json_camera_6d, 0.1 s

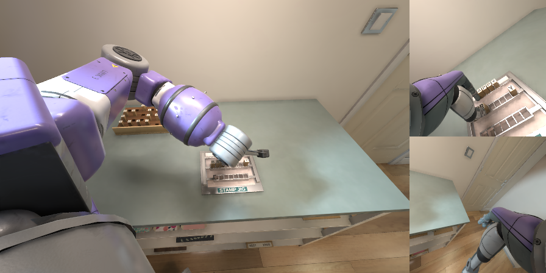R 434 158 138, 0 68 74, 72 -51 47, 96, tips 15 -12 123, 21 106 124, 4 106 125, -13 107 122. L 63 75 553, 1 68 74, 7 73 -68, 9, tips 15 -30 124, 15 -64 125, 7 -43 69, -10 -41 61. Base. Head 46 47. Camera 526, 0 -68 -74
{"right": {"position": [0.434, 0.158, 0.138], "rotation": [-0.694, -0.531, 0.487, 0.720, -0.511, 0.469], "gripper": 0.096, "thumb": [0.015, -0.012, 0.123], "index": [0.021, 0.106, 0.124], "middle": [0.004, 0.106, 0.125], "ring": [-0.013, 0.107, 0.122]}, "left": {"position": [0.063, 0.075, 0.553], "rotation": [0.997, -0.057, 0.043, 0.071, 0.734, -0.675], "gripper": 0.009, "thumb": [0.015, -0.030, 0.124], "index": [0.015, -0.064, 0.125], "middle": [0.007, -0.043, 0.069], "ring": [-0.010, -0.041, 0.061]}, "base": [0.000, 0.000, 0.000], "head": [0.804, 0.828]}

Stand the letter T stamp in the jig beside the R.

{"right": {"position": [0.434, 0.158, 0.138], "rotation": [-0.694, -0.531, 0.487, 0.720, -0.511, 0.469], "gripper": 0.096, "thumb": [0.015, -0.012, 0.123], "index": [0.021, 0.106, 0.124], "middle": [0.004, 0.106, 0.125], "ring": [-0.013, 0.107, 0.122]}, "left": {"position": [0.046, 0.052, 0.551], "rotation": [0.998, -0.059, 0.002, 0.043, 0.712, -0.701], "gripper": 0.009, "thumb": [0.015, -0.030, 0.124], "index": [0.015, -0.064, 0.125], "middle": [0.006, -0.043, 0.072], "ring": [-0.010, -0.040, 0.065]}, "base": [0.000, 0.000, 0.000], "head": [0.802, 0.828]}
